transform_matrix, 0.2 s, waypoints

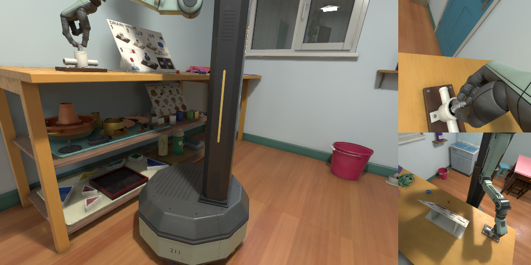R 479 146 914, -4 -4 -100, 92 38 -6, 13, tips 20 40 149, 31 72 150, 9 71 151, -14 50 71. Base. Camera -214 868 836, 22 -92 -31, -97 -25 5
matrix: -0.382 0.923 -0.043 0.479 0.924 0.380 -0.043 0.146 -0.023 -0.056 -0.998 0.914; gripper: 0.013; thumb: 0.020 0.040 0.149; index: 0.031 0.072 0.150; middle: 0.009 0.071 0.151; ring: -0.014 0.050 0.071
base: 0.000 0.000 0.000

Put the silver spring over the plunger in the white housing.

matrix: -0.381 0.924 -0.039 0.480 0.924 0.380 -0.042 0.147 -0.024 -0.052 -0.998 0.901; gripper: 0.000; thumb: 0.020 0.045 0.148; index: 0.030 0.070 0.149; middle: 0.008 0.068 0.149; ring: -0.014 0.050 0.072
